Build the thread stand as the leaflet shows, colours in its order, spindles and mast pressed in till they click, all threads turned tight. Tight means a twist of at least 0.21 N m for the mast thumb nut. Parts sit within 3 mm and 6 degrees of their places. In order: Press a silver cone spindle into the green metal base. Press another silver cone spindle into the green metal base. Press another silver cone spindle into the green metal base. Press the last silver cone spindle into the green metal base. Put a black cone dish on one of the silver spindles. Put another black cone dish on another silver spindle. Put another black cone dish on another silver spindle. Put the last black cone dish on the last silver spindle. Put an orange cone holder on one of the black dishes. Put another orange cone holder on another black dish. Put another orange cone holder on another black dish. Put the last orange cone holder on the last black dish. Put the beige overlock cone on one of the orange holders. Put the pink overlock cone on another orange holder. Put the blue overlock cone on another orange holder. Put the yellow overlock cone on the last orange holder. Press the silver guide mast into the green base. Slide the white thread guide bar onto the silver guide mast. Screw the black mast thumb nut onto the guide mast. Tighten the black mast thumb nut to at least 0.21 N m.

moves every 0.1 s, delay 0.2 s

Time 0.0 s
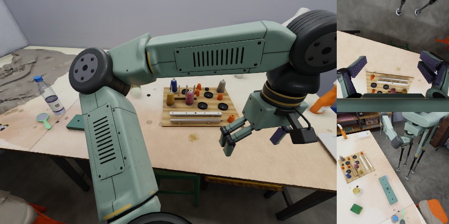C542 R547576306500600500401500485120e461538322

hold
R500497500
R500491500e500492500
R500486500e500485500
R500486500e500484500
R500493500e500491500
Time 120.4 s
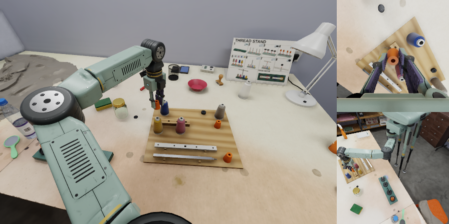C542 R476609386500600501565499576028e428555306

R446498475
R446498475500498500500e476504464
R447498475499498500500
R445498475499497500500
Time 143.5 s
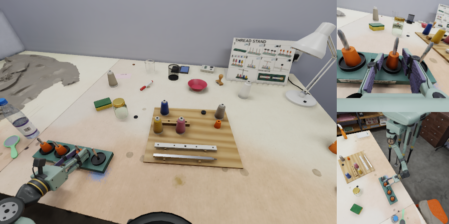C542 R403633334526528592596485478046e451654226

R494488481e499499497
R494488482e499500499
R496491486e500501501
R498495492e500500501
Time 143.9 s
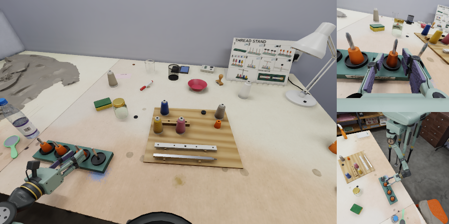C542 R401629328525528592596485478046e451654225

hold
R500499500
hold
hold
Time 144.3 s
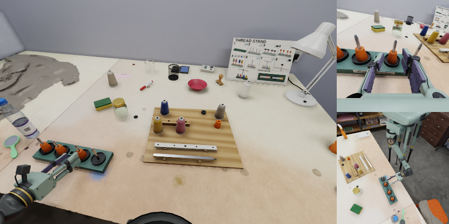C542 R401627325526528592596485478046e451654225

R501489500
R501477500
R503464501
R506460503499501500500
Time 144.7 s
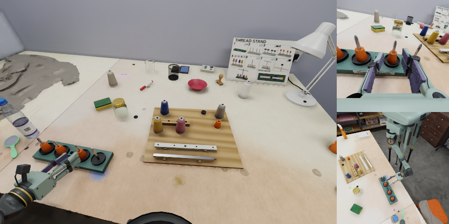C542 R401624326526528592596485478046e448652224

R513466506498501501500
R520480510496501502500
R533489516494501502500
R544491521492501503500
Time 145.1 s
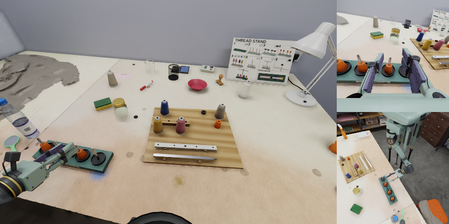C542 R404610327526531591596486477046e440646222

R550492523491501503500
R551491523490501504500
R551492523490502504500
R552492523490502504500
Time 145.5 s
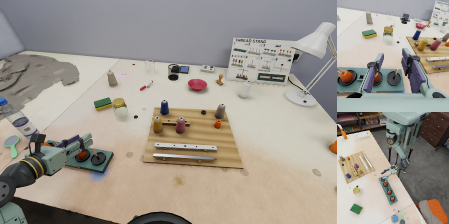C542 R422607336526543587597487478046e434642225

R552493522490502503500
R551493521490501503500
R552494521490501504500
R553495521489501504500
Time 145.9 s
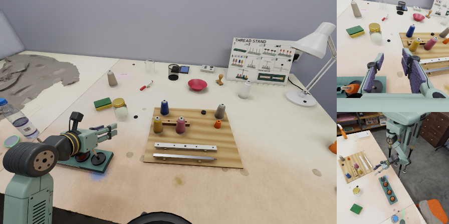C542 R443603345525556579597489477046e422630234

R553496520489502504500
R553496520489502504500
R553498519489501504500
R552499519489501504500
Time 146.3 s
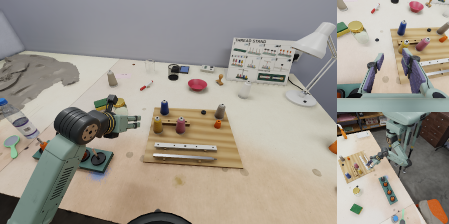C542 R465601354523570568597491477046e411612256

R552500518489501504500
R554501518489501504500
R554503518489501504500
R553504517488501504500
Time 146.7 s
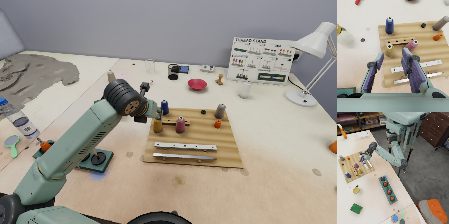C542 R486601362519581555597493477046e413595285

R553505516488501504500
R554506516488501504500
R553508516488501504500e549483551
R553509515489501504500e551484545
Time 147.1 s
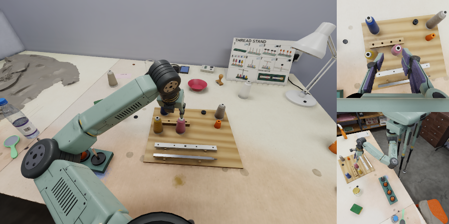C542 R508603369514590540597495477046e428583309

R553509515489501504500e550473537
R553508515489500504500e553473533
R554509515488500504500
R554511514488500504500
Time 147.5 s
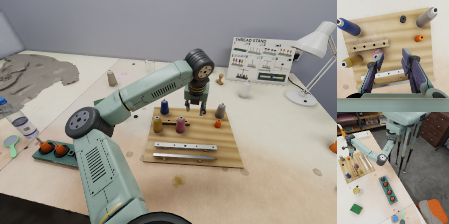C542 R530606375508597524597497477046e449573326

R549510513489500504500
R543508512491500503500e555491514
R533510510493501503500e543490508
R523515507495501502500e529496504
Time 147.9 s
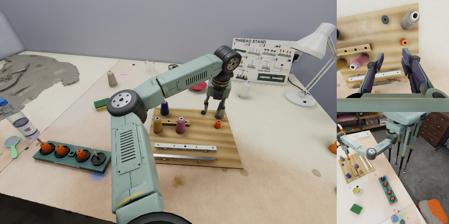C542 R551611381502600507597499478046e475570336

R513526504
R506536502499500500500
R502533502
R500524501
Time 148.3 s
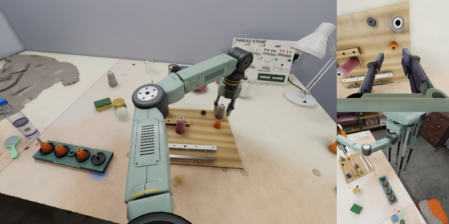C542 R560619383500600500597501477046e483572337

R500511500
hold
hold
hold
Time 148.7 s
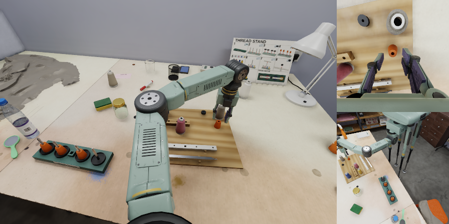C542 R560627384499600500597500477046e483575337

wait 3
R500506500
R499512499
R499519499
R499522500500500500491
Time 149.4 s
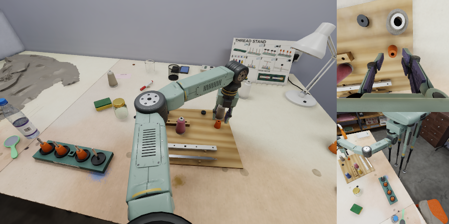C542 R560629384500600500597500477046e483576337

R500519500
R500513500
hold
R500502499
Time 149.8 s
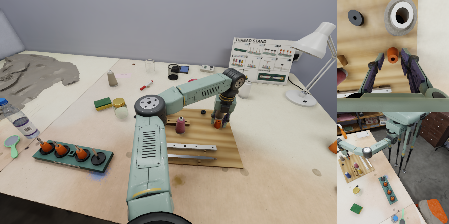C542 R560636384500600500597500477037e482579337

hold
R500500500500500500463
hold
hold
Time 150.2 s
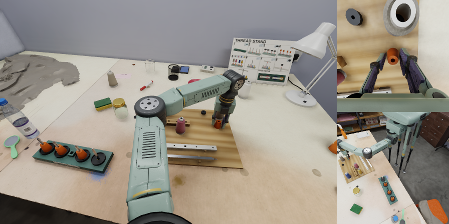C542 R560637383500600500597500477034e482580337

hold
hold
hold
hold
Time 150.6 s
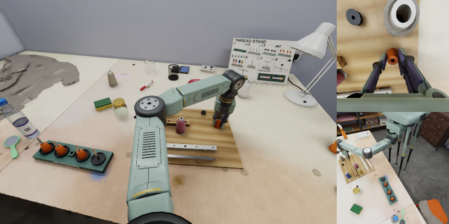C542 R560637384500600500597500477028e482580337

hold
R500489500
R499477499
R493461497
R486453495
R474453491
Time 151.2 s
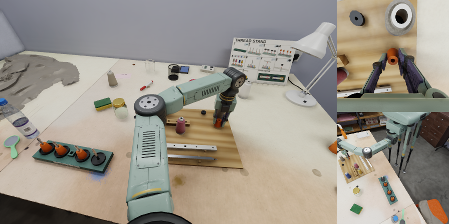C542 R559631383500600500597500477028e481575337

R464462487
R455473485e456484487
R450482483e451481482
R447490481
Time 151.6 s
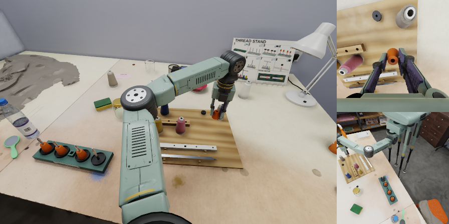C542 R548614379500600501597500477028e468567334

R446495480
R447497481
R446498481
R446498481e455489466
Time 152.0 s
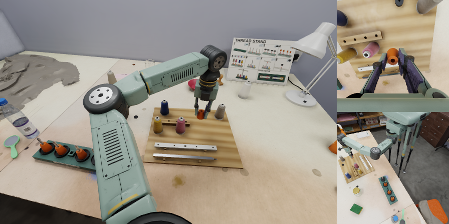C542 R527609371500600501597500477028e448563324

R446498480e457486462
R445497480
R446497481
R446497481
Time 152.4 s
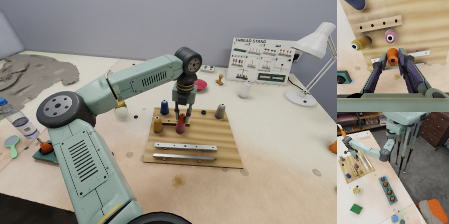C542 R505608363500600501597500477028e430560309

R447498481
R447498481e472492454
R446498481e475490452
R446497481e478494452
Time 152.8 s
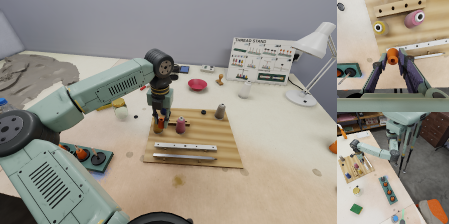C542 R483607355500600500597500477028e417560291

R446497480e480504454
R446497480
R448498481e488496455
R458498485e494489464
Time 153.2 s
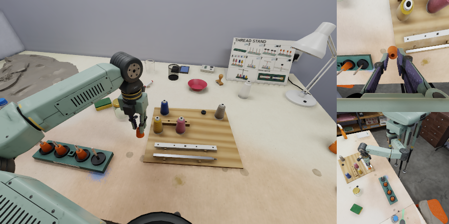C542 R461606347500600500597500477000e408560272

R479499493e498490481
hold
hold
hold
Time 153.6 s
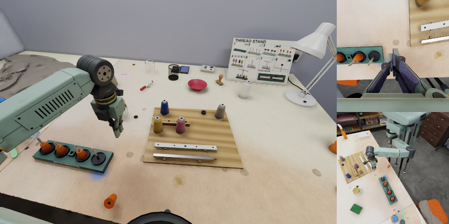C542 R448606342500600500597500477000e407557262

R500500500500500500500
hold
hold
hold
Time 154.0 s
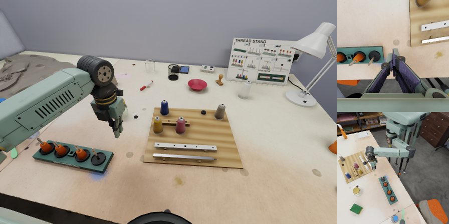C542 R448606342500600500597500477000e407557263

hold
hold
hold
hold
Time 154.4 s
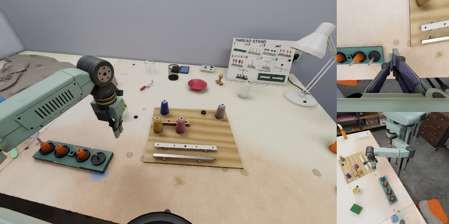C542 R448606342500600500597500477000e407557263

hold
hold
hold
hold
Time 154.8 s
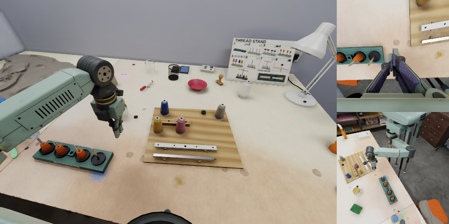C542 R448606342500600500597500477000e407557263

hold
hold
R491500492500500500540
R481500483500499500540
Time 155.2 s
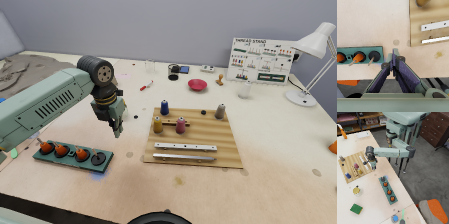C542 R448606342500600500597500477000e407557263

R469500471500499500540
R461500464500498500540
R457500461500498500540
R457500460500498500537e505494445
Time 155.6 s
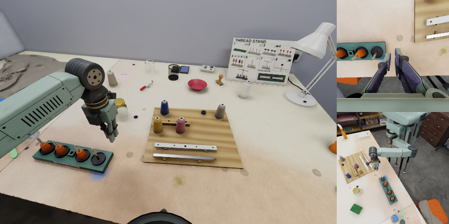C542 R439606334500600500597500478018e405559248

R457500459e509490446
R456500459499499500500
R456500460499498500500
R456500460
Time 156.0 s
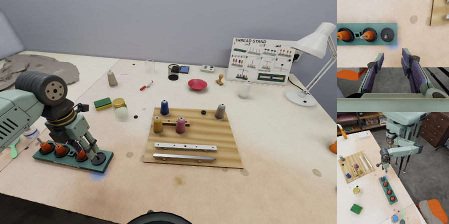C542 R421606318500600501598500480054e408558227

R456500460500498500500e516493460
R457500461500498500500e517489465
R456500460
R456500460499498501500
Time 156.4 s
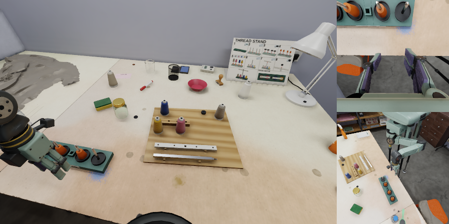C542 R404606301501600501598499483060e414558210

R456500459
R458500461500498501500
R456500460e505524484
R456500461500498500500e498538493
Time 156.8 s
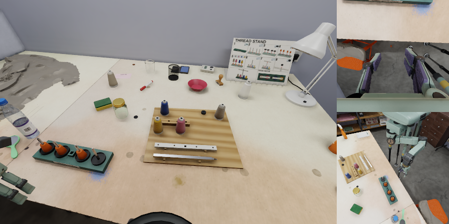C542 R386606284500600500599500485060e419560200

R459501463e497537497
R463501466499498501500e497526501
R472500474e497517500
R482500485e497509501
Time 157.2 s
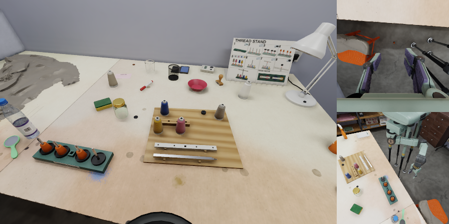C542 R369606268501600501599499487060e418573198

R491500493
hold
hold
hold
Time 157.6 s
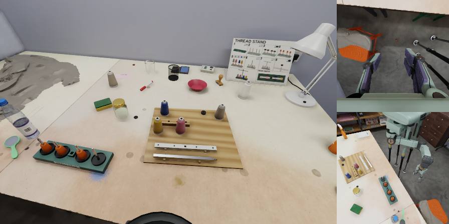C542 R362606262500600500599500488060e418576198

hold
hold
hold
Re497505502
Re496513506
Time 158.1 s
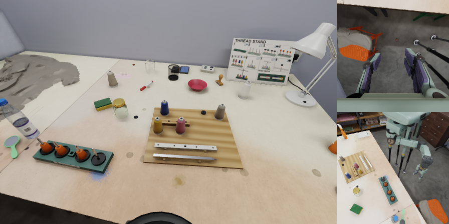C542 R362606262500600500599500488060e418576198

Re495520509
hold
Re495518508
R500500500
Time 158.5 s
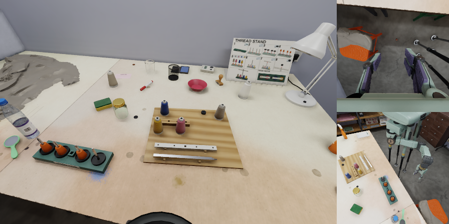C542 R362606263500600500599500488060e418578199

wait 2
B499500502
B496499510
B489498525
B482497541
B476496554
B472496564
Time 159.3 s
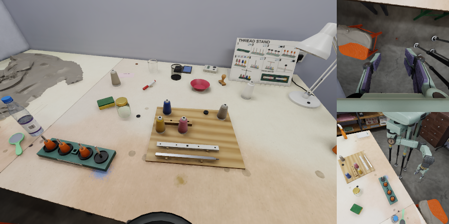C542 R362606262500600500599500488060e418577196

B469495572
B468494572
B469494570
B472495564
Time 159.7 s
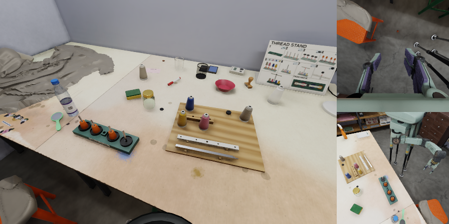C542 R362606263500600500599500488060e418578195

B477496555
B482497543
B489498527
hold
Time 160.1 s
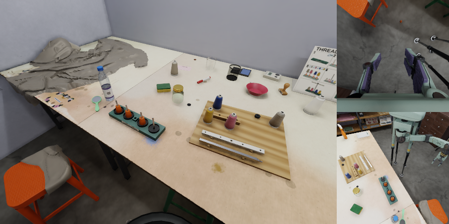C542 R362606263500600500599500488060e418578197

hold
hold
hold
hold
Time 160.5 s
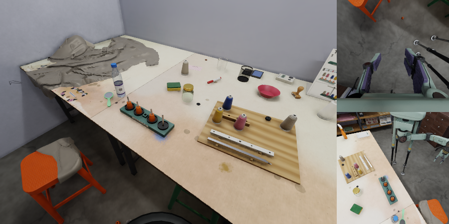C542 R362606263500600500599500488060e418578199

hold
R500503500e500503500
R500508500e500508500
R500514500e500515500
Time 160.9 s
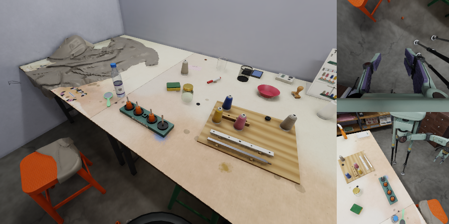C542 R362606263500600500599500488060e418578199

R500519500e500520500
R500524500e500523500
R500528500e500524499
R500527500e500525500
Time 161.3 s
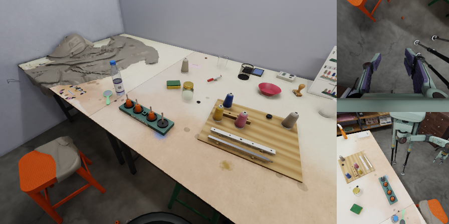C542 R362606263500600500599500488060e418579199

R500524500e500523500
R500519501e500520500
R500520500e500520500
R500523500e500523500
